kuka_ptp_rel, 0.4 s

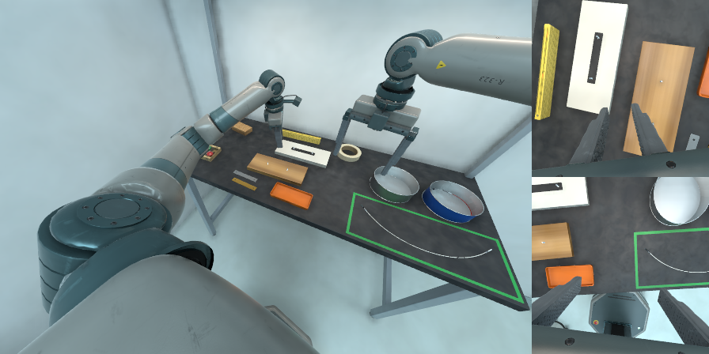R joints 108 5 -97 82 -72 88 -104, 598 77 1105, 0 0 -100, 0 -100 0, 128. L joints 57 47 -37 91 64 -103 -32, 684 409 974, 20 -6 -98, -84 -53 -13, 38. Torso joints 729. Camera 120 52 1453, 54 42 -73, 61 -79 0

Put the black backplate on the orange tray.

R: PTP_REL {A1 0.06, A2 -0.03, A3 0.03, A4 0.05, A5 0.03, A6 0.03, A7 0.08}
L: PTP_REL {A1 10.45, A2 -13.65, A3 -9.83, A4 -26.53, A5 -3.39, A6 1.21, A7 -19.55}
L: GRIP(38.0)
